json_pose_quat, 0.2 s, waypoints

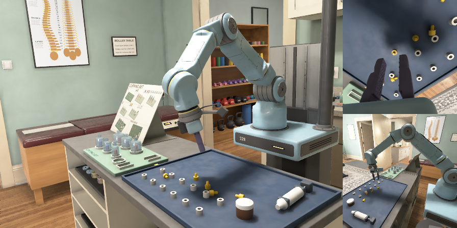R 604 164 124, -23 16 -96, 57 82 0, 23. Base. Camera 1108 762 373, -55 -81 -18, -82 57 -6
{"arm": {"position": [0.604, 0.164, 0.124], "rotation": [0.134, -0.295, -0.945, -0.041], "gripper": 0.023}, "base": [0.000, 0.000, 0.000]}

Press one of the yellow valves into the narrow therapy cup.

{"arm": {"position": [0.609, 0.258, 0.104], "rotation": [0.104, -0.475, -0.872, -0.055]}, "base": [0.000, -0.001, 0.000]}
